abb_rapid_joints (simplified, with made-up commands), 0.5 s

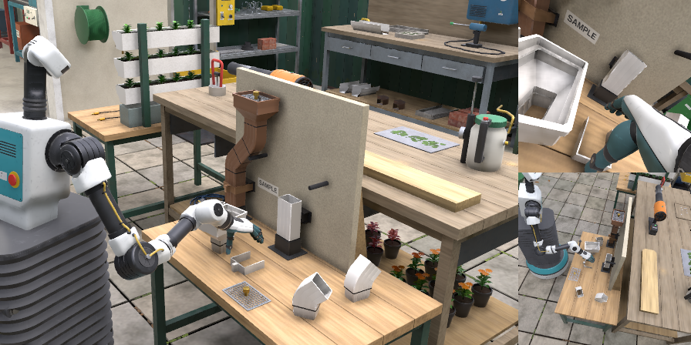R joints 5 32 104 7 -57 39, 506 -424 82, 20 -2 -98, 89 -42 19, 96, tips 15 -12 123, 21 104 125, 4 105 125, -13 107 122, -27 101 104. Torso joints 226. Base. Camera -982 -1423 1059, 79 50 -37, 54 -84 2
MoveAbsJ [4.8,31.8,104.4,6.8,-56.9,39.3], v10, fine, tool0;
g_MoveTo 96.0;
Set_thumb [14.8,-11.7,123.1];
Set_index [20.9,103.8,124.9];
Set_middle [4.1,105.3,125.1];
Set_ring [-12.8,106.5,121.6];
Set_little [-27.4,101.1,104.0];
Set_torso [226.3];
Set_base [0.0,0.0,0.0];

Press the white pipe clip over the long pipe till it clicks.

MoveAbsJ [4.8,24.7,104.8,-11.5,-63.9,67.1], v150, fine, tool0;
Set_thumb [14.8,-11.2,123.3];
Set_index [21.3,104.7,124.7];
Set_middle [4.2,105.5,125.1];
Set_ring [-12.7,106.5,121.6];
Set_little [-28.1,103.9,102.3];
Set_base [0.1,0.0,0.0];
